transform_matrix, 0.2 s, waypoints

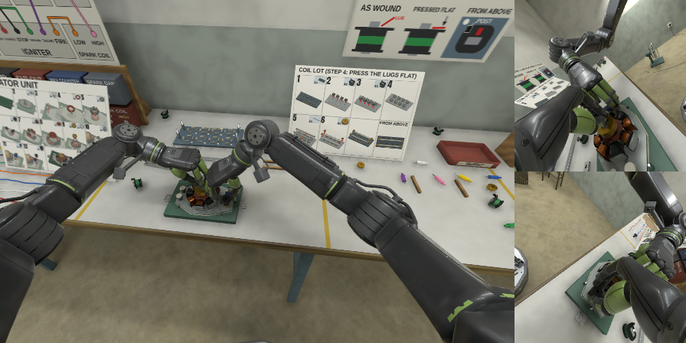R 503 44 864, 0 1 -100, -7 100 1, 18, tips 15 27 124, 24 59 125, 7 60 126, -10 43 56, -22 42 51. L 541 105 882, -10 -42 -90, 20 88 -43, 0, tips 16 -47 122, 24 -51 126, 6 -48 124, -10 -43 56, -22 -42 51. Base. Head -6 46. Camera 104 -6 1375, 69 -7 -72, -10 -100 0
right matrix: -0.998 -0.066 0.000 0.503 -0.066 0.998 0.005 0.044 0.000 0.005 -1.000 0.864; gripper: 0.018; thumb: 0.015 0.027 0.124; index: 0.024 0.059 0.125; middle: 0.007 0.060 0.126; ring: -0.010 0.043 0.056; little: -0.022 0.042 0.051
left matrix: -0.976 0.196 -0.097 0.541 0.219 0.882 -0.417 0.105 0.004 -0.428 -0.904 0.882; gripper: 0.000; thumb: 0.016 -0.047 0.122; index: 0.024 -0.051 0.126; middle: 0.006 -0.048 0.124; ring: -0.010 -0.043 0.056; little: -0.022 -0.042 0.051
base: 0.000 0.000 0.000
head: -0.099 0.799

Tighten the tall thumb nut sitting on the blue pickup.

right matrix: -0.964 0.265 0.002 0.503 0.265 0.964 0.013 0.044 0.001 0.013 -1.000 0.865; gripper: 0.003; thumb: 0.017 0.044 0.119; index: 0.022 0.051 0.122; middle: 0.006 0.049 0.121; ring: -0.011 0.042 0.056; little: -0.021 0.042 0.051
left matrix: -0.978 0.186 -0.094 0.541 0.209 0.886 -0.415 0.105 0.006 -0.425 -0.905 0.879; gripper: 0.001; thumb: 0.016 -0.055 0.119; index: 0.022 -0.044 0.123; middle: 0.006 -0.046 0.123; ring: -0.010 -0.042 0.057
base: 0.000 0.000 0.001
head: -0.099 0.801
